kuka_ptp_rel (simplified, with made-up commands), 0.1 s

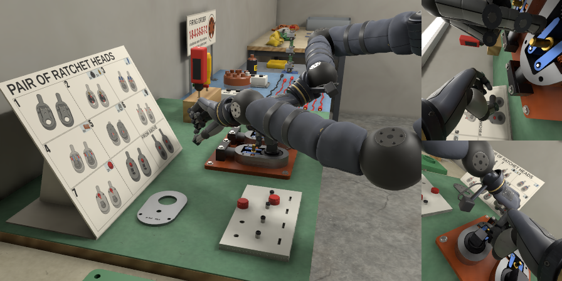R joints 70 58 -91 132 14 -64 89, 503 -142 52, 32 17 -93, 94 9 34, 0, tips 22 44 80, 17 48 124, 6 44 74, -10 41 66, -22 39 59. L joints 66 5 -74 68 62 -26 -46, 664 -171 60, 68 -25 -69, 10 96 -26, 5, tips 18 -33 106, 18 -62 108, 7 -44 74, -10 -40 66, -22 -39 59. Torso joints 681. Base. Camera 681 778 422, -6 -93 -37, -100 6 0

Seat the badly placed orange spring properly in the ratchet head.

R: PTP_REL {A1 -0.36, A2 -0.03, A3 -0.10, A4 -0.16, A5 -0.48, A6 0.16, A7 0.15}
L: GRIP(4.9)
